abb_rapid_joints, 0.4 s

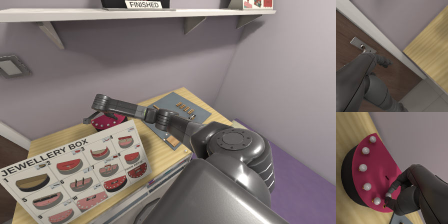R joints 58 18 -50 70 18 -83 26, 630 -196 97, -7 -33 -94, 100 2 -8, 1, tips 15 35 123, 16 58 125, 7 44 63, -10 42 56, -22 41 51. L joints 86 40 -57 45 82 -74 -27, 658 378 280, -1 0 -100, -89 45 1, 96, tips 15 13 123, 23 -104 125, 6 -106 126, -10 -40 66, -21 -39 59. Torso joints 313. Base. Head -47 43. Camera 63 -59 628, 47 -54 -70, -73 -68 2
T_ROB_R: MoveAbsJ [57.6,18.4,-49.6,70.3,18.1,-82.6,26.4], vmax, fine, tool0;
T_ROB_R: g_MoveTo 1.5;
T_ROB_R: Set_thumb [15.3,34.6,123.4];
T_ROB_R: Set_index [16.2,58.0,124.8];
T_ROB_R: Set_middle [6.6,44.2,63.0];
T_ROB_R: Set_ring [-9.9,42.0,56.4];
T_ROB_R: Set_little [-21.8,41.3,51.5];
T_ROB_L: MoveAbsJ [85.9,39.9,-57.2,45.2,81.8,-74.2,-26.5], vmax, fine, tool0;
T_ROB_L: g_MoveTo 96.0;
T_ROB_L: Set_thumb [14.7,12.6,122.8];
T_ROB_L: Set_index [23.3,-103.9,124.9];
T_ROB_L: Set_middle [6.2,-106.2,125.6];
T_ROB_L: Set_ring [-9.8,-39.9,65.7];
T_ROB_L: Set_little [-21.3,-39.3,59.5];
Set_torso [312.8];
Set_base [0.0,0.0,0.0];
Set_head [-47.3,43.3];

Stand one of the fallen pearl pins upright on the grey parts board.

T_ROB_R: MoveAbsJ [58.1,18.5,-49.3,70.7,18.3,-83.4,26.1], vmax, fine, tool0;
T_ROB_R: g_MoveTo 0.0;
T_ROB_R: Set_thumb [16.1,40.4,121.6];
T_ROB_R: Set_index [16.9,52.0,122.4];
T_ROB_R: Set_middle [6.6,44.2,62.7];
T_ROB_R: Set_ring [-10.0,42.2,55.9];
T_ROB_R: Set_little [-21.3,41.1,51.8];
T_ROB_L: Set_thumb [14.8,12.6,122.7];
T_ROB_L: Set_index [23.3,-105.4,125.0];
T_ROB_L: Set_middle [6.1,-106.4,125.6];
T_ROB_L: Set_little [-21.1,-39.3,59.4];
Set_base [-0.1,-0.1,0.0];
